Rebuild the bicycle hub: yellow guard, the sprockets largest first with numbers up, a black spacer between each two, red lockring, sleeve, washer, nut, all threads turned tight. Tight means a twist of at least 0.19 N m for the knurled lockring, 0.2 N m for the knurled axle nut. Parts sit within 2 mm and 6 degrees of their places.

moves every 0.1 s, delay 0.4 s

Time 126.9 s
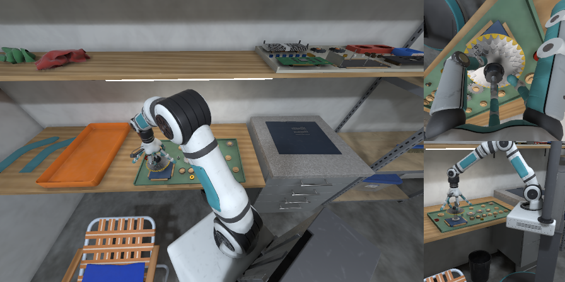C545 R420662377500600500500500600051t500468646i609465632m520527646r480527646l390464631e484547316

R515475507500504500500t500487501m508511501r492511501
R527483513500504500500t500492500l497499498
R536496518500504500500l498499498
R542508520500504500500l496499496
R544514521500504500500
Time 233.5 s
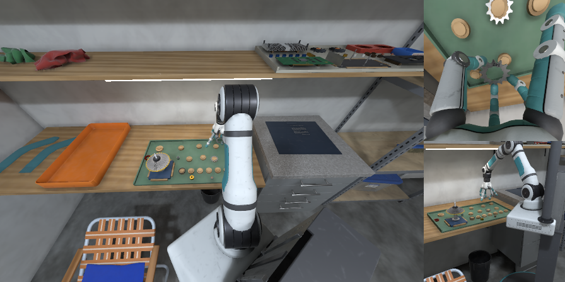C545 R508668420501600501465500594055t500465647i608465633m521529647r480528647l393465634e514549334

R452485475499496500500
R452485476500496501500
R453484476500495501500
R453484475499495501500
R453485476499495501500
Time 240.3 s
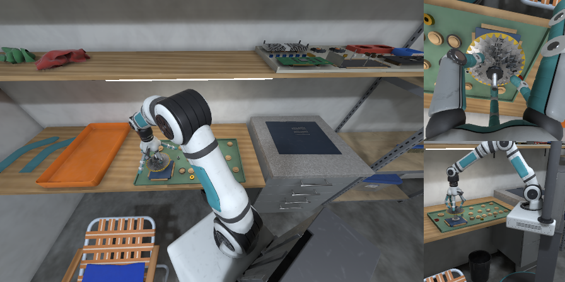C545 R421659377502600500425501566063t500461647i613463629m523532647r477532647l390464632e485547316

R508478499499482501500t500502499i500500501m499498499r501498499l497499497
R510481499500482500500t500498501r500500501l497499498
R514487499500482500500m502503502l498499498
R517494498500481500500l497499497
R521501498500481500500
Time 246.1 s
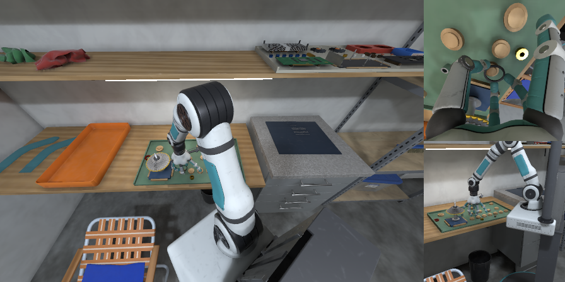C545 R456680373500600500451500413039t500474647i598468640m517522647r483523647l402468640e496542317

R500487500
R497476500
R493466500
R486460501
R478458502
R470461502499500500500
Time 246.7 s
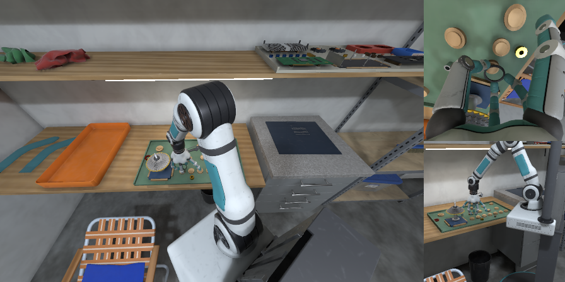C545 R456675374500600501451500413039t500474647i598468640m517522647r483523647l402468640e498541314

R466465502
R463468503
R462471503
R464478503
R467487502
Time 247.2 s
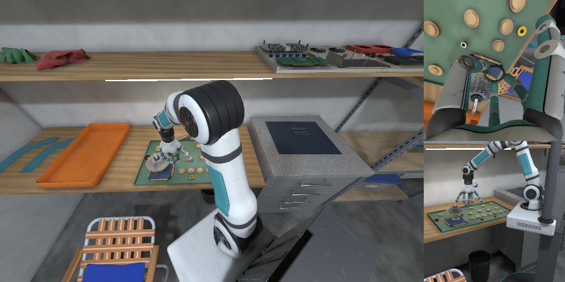C545 R442654375500600500451500413039t500474647i598468640m517522647r483523647l402468640e498538308

R474503502
R481516502
R489523501
R496524500
R500519499
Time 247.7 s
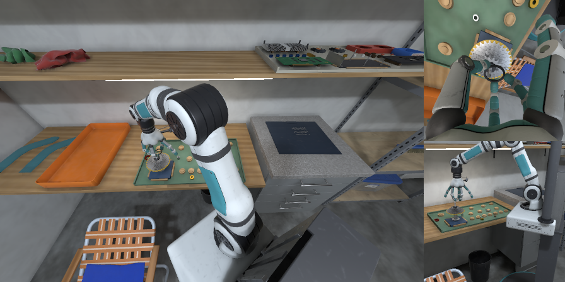C545 R425645376500600500451500413039t500474647i598468640m517522647r483523647l402468640e492541310

R501511500
R501504500m496497498r504495497
hold
hold
hold
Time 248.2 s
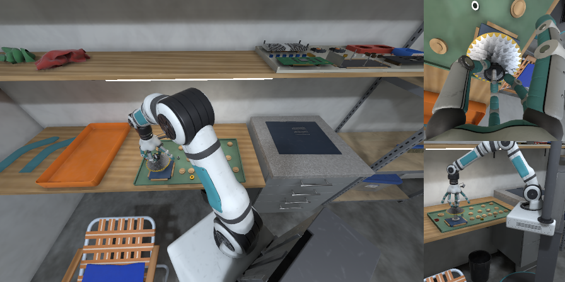C545 R420656376500600500451500413039t500474647i598468640m517522647r483523647l402468640e486545314

R502500500
R502501500
R502501500
R501502500
R501502500
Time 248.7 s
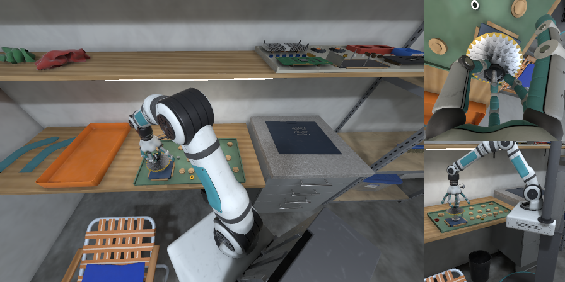C545 R420657376500600500451500413039t500474647i598468640m516523647r483523647l402468640e486546315

Rt500504498m498497499r503496498
Rt500501500m499499500r501499500
Rt500499500m500501500r499500500
Rm500501500r499501500
Rt500499500m501501500
Rt500499500m501501500r499501500
Rt500496500m502503500r498503500
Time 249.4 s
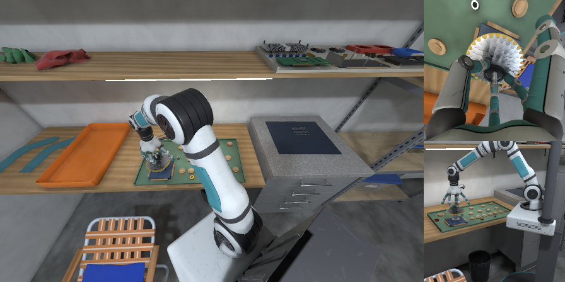C545 R420658377500600500451500413039t500473647i598468640m516523647r483523647l402468640e485546315

Rt500491500i505498497m505507500r496506500l495499497
R502501500i509497494m505507500r495507500l490497493
Rt500496500i510497492m505507500r497505500l489496492
Ri509497493m501502500r500501500l491497492
Rt500501500i507498494m499499500r501499500l494498495
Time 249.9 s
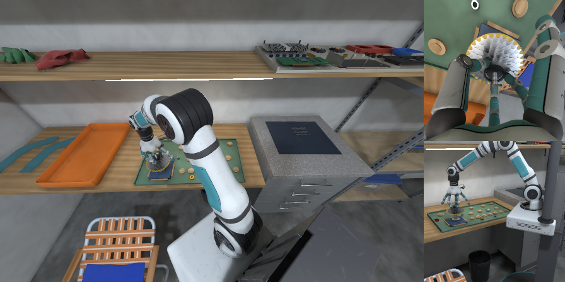C545 R420658376500600500451500413044t500470647i598468640m517524646r482524646l402468640e485546315

Rm498497500r501498500
Rl496499496
Rl498499498
R501498500t500498500i501500499m501501500r499501500l498500498
R501493499m502502500r499502500l498499498
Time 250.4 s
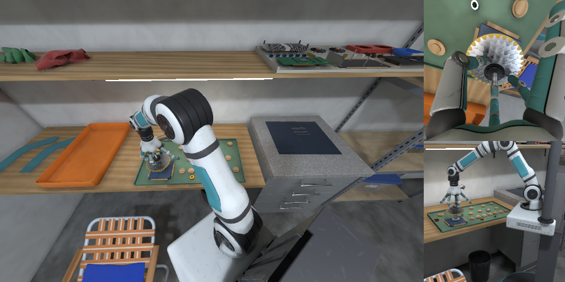C545 R420659376500600500451500413056t500465647i611464631m521530646r479529647l390464632e485546315

R502485499500501500500
R504474500500502500500
R508467502500502500500l499500499
R516472504500503500500
R524483506500503500500
R534497508500502500500
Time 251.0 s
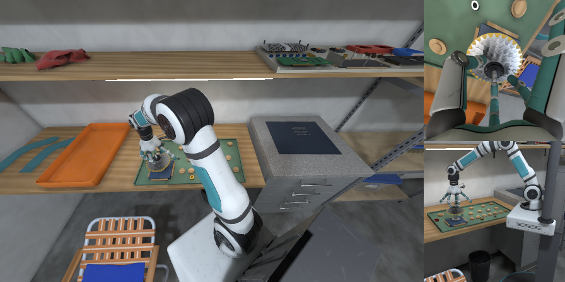C545 R421655376500600500450500413058t500463647i613464629m522530646r479530647l388463630e487544314

R543507510500502500500l498499498
R548514511500503500500
R549517512500503500500
R549519512500502500500l499500499
R549520512500502499500
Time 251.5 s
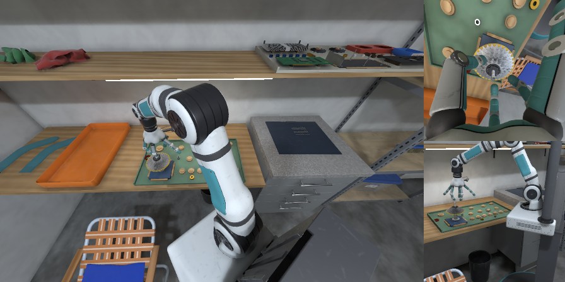C545 R430645379500600500446500416058t500463647i613464629m522530646r478530647l389464631e494541311

R549520512500503499500
R549520512
R550520511501502500500
R549520511501503500500
R549520512500503499500l498499498
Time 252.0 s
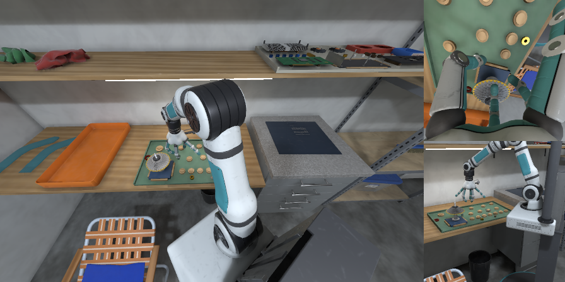C545 R455655386500600500442499418058t500463647i613464629m522530646r478530647l388464630e502539312

R548520512500503499500
R547520511
R544520510501502500500
R535520508501503499500
R525519505500503499500
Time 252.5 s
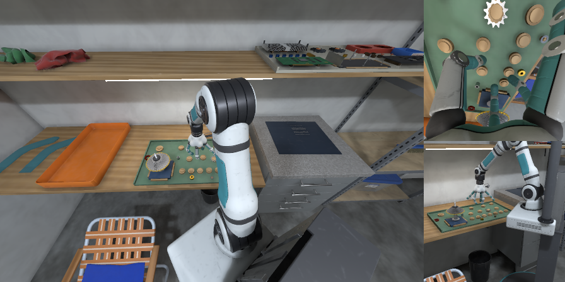C545 R481666392499600499438499421058t500463647i613464629m522530646r478530647l389464631e508540317

R514515503
R507511501501502500500
hold
hold
R500499499
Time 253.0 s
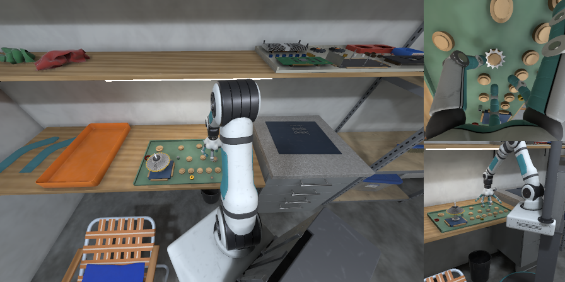C545 R501677397500600499435499424058t500463647i613464629m522530646r478530647l387463629e513544325

hold
hold
hold
R500499499
hold
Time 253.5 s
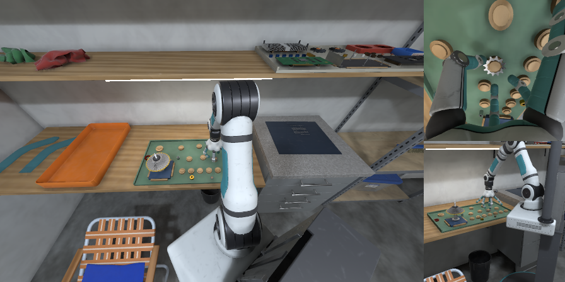C545 R503680398500600500433500425058t500463647i613464629m522530646r478530647l387463629e513545327

R500500499
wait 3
R500503499
R500507499
R501512499
R501515499
R501513499
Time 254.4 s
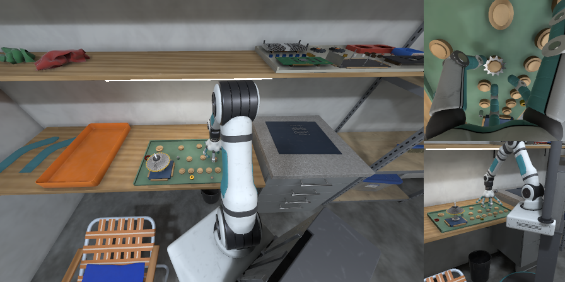C545 R503681398500600500433500425058t500463647i613464629m522530646r478530647l387463629e513545327

R501507499
R501503499
hold
hold
Rt500503500m499499500r501499500
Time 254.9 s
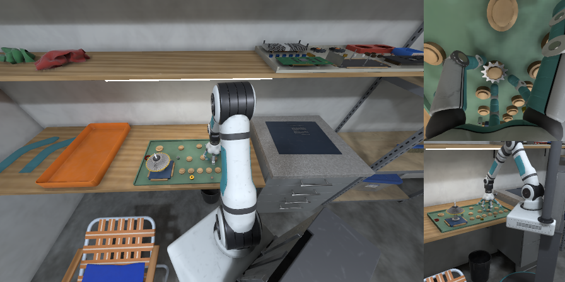C545 R503687398500600500433500425058t500463647i613464629m522530646r478530647l387463629e512547331

Rt500506500m497496500r503496500
Rm495494500r505493500
R500499499t500506500m497496500r503496500
Rt500505500m497496500r503496500
Rt500503499m499499500r501498500
Rt500503498i498501502m499498499r501498499l502501502
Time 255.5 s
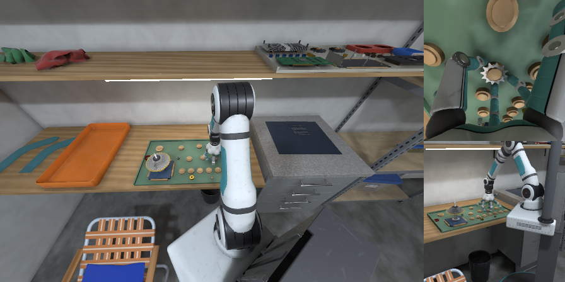C545 R503688398500600500433500425052t500467647i613464629m521528646r480528647l387463629e512548332

R500498499i497501503l503501503
R500496499i496501504l504501503
R501494499i496501504l503501503
R501492499i495502504l502501502
R500489500i497501503l504501503
R500486500i499500501l501501501
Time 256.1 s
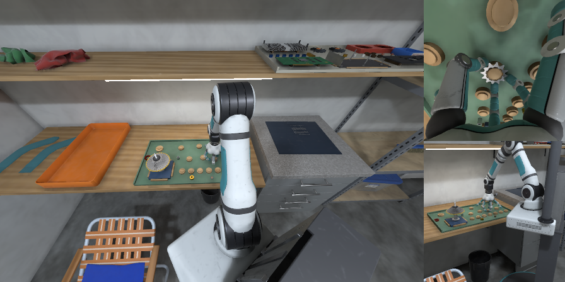C545 R503688397500600500433500425047t500469647i611464631m519525647r482525647l389464631e512548332

R501486499i498500501
R501489499i501500499m498499499l501501501
hold
R500498500i499500501l501500501
hold
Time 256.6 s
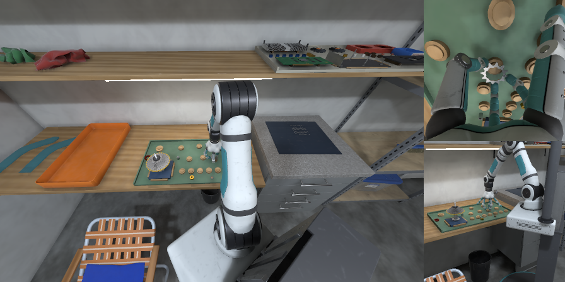C545 R503682398500600500433500425047t500469647i607465634m519526647r482525647l393465634e513546329

hold
R500496499i501500499m499498500r502498499l499499499
R499493499
R495488497
R490485496i499500500m499498499
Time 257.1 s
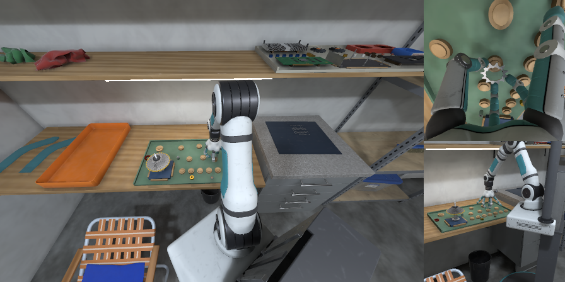C545 R503681398500600500433500425047t500469647i605466636m518526646r482526647l393465635e513545327

R482482494
R474482493
R466481491
R460481489
R455479488
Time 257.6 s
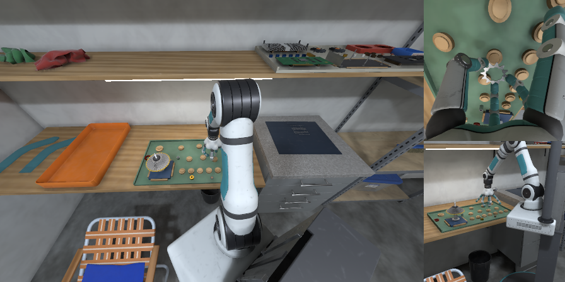C545 R500675397500600500433500425047t500469647i605466635m519526647r482526647l392465634e513543324

R453478487
R451478487
R451478487
R451478487
R452478487
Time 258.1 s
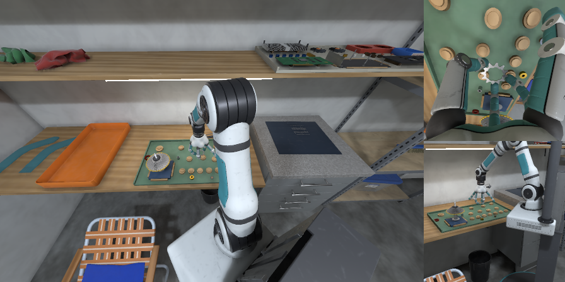C545 R479665391500600500433501425047t500469647i605466636m519526646r482526647l392465634e508540317

R453478487
R455479488
R459482489
R463485490
R467488491
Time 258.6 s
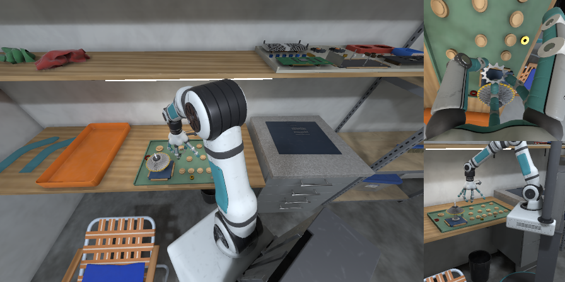C545 R452654384500600501433501425047t500469647i605466636m519526646r482526647l392465634e501539311

R471491492
R475494493
R479498495
R484505496
R488513496500499500500
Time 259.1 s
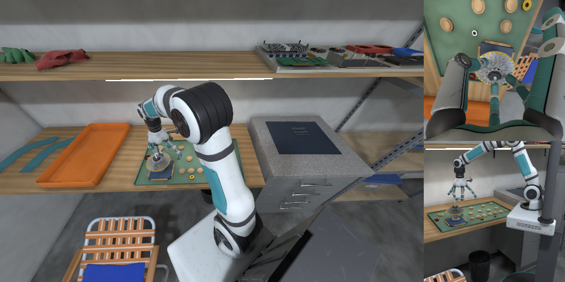C545 R431645379500600500433501425047t500469647i605466636m519526646r482526647l392465634e495540310

R492519497
R496521499
R499519499
R501514499500500501500
R501509499
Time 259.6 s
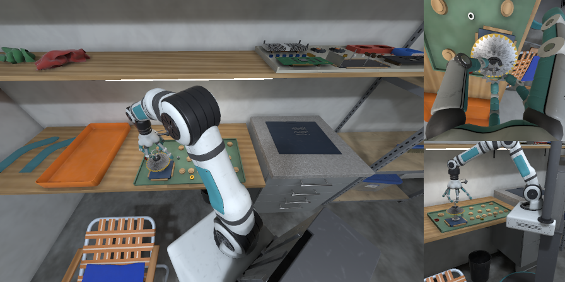C545 R421650376501600500434501425047t500469647i605466636m519526646r482526647l392465634e488544313

R501505500
hold
hold
hold
hold
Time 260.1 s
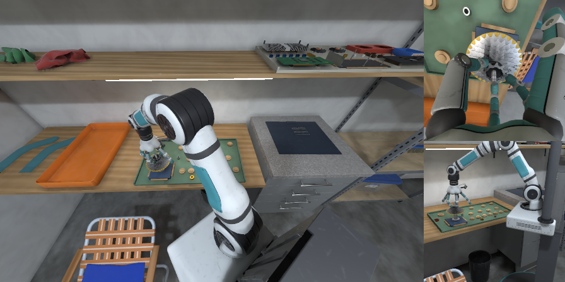C545 R420657376500600500434500425047t500469647i605466636m519526646r482526647l392465634e486546315

hold
R502499500
Ri500500501r501497499
hold
R502499500
Ri501500499
Ri503499498
R501500500499502501500
R501502501499503501500
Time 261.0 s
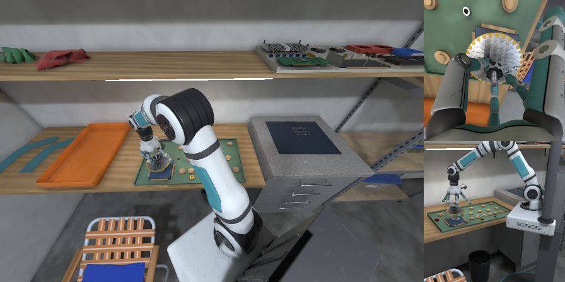C545 R420657376500600500434500425047t500469647i606465636m519526646r482525647l392465634e486546315

R502502501
R502501500t500502499i500501500r501498499
Rt500501500i499500501m500499500r500499500
Rt500499500m500501500r500501500
Rm501501500
Rt500499500m501501500r499501500
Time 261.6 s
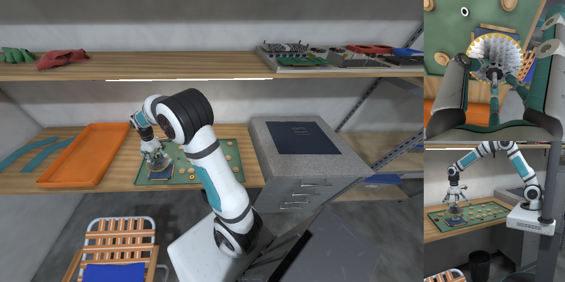C545 R420658376499600499432499427047t500469647i608465634m519526646r482525647l392465634e486546315

Rt500499500m501501500r499501500
Rt500497500m502503500r498503500
Rt500494500i502500498m503505500r496505500l498500499
Ri504499496m503504500r497504500l497499497
Rl496499496
Ri507498493l496499496
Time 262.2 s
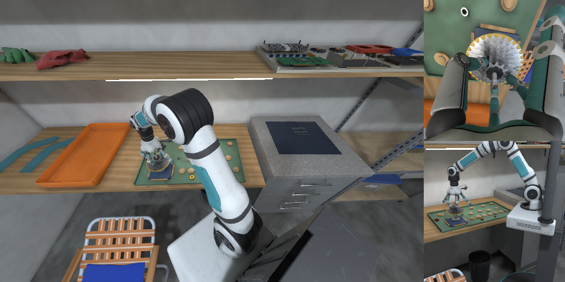C545 R420658376499600499432499427050t500467647i607465635m520527647r481527647l392465634e486546315

hold
Ri507498494
Ri506498494
Ri504499496
hold
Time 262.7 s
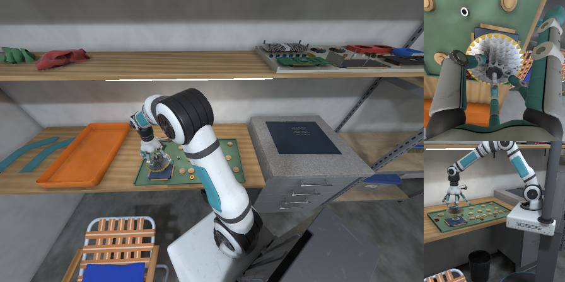C545 R420658376499600499432499427061t500461647i607465634m523531647r478531647l389464630e486546315

Ri503499497
Rt500503500i503499497m499499500r501498500
R501495500500497500500t500506500m497496500r503495500
R501489501500492500500
R498480502500487500500t500504500m497496500r503496500
R495475505501484500500t500504499i502499498m499498499r502498499
R489481511501483500500t500508497i500499500m496495498r504495498l503501503
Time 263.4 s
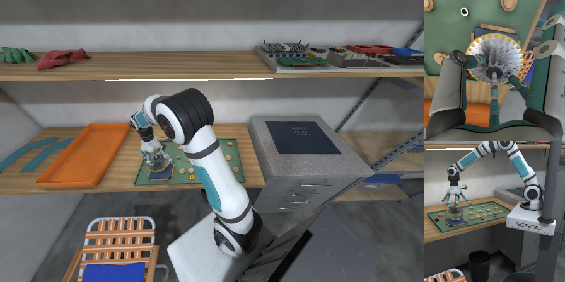C545 R420658376499600499432499427061t500462647i611464631m523531647r478531647l388464629e486546315

R482493516500482500500t500499500i503499497m499499500r501500500l499500500
R476508521500482500500t500497501r500501501
R473519524500482500500
R474527524500483500500r499501500
R475530522500483500500
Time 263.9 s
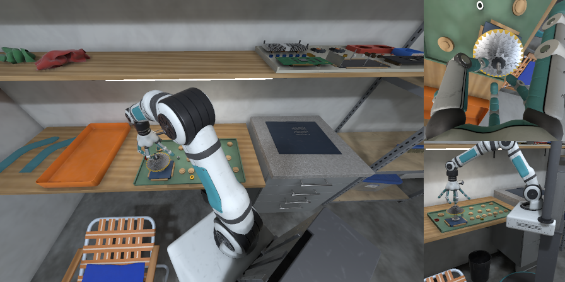C545 R416649380499600500454500411043t500472645i610464632m518525645r482524646l389464630e484547317

R476531521501482501500
R476532521501482501500
R479532519501483501500
R482531516501483501500
R487526512500482501500
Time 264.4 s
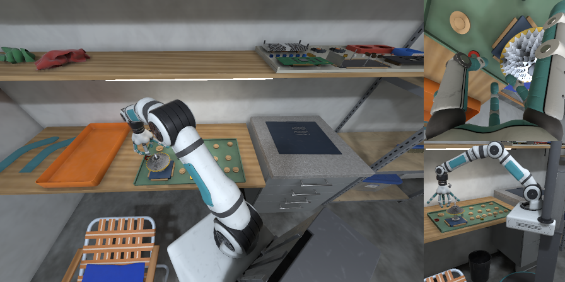C545 R404660391501600499483499402048t500468647i611464631m519526646r482526647l387464629e473560327

R491521508500483501500
R496514504501486501500
R499508501501490501500
R501503500500495501500
hold
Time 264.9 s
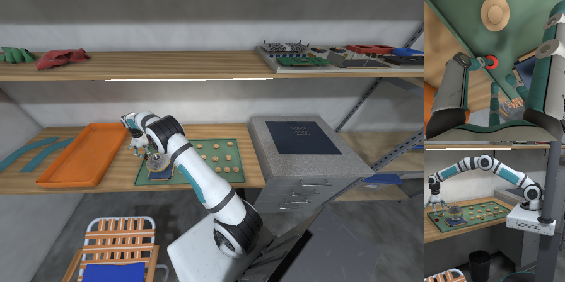C545 R393677400501600499516499401048t500468647i611464631m519526646r481526646l387464629e463579335

R501499500500500500500
hold
hold
R501503498500499500500
R500507497
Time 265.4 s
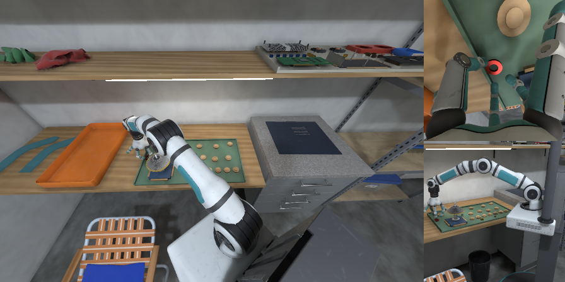C545 R391682401500600500531500405048t500468647i611464631m519526646r481526646l387464629e461582337

R500513497500498500500
R500516498500497500500
R501513498
R501507499
R502503500
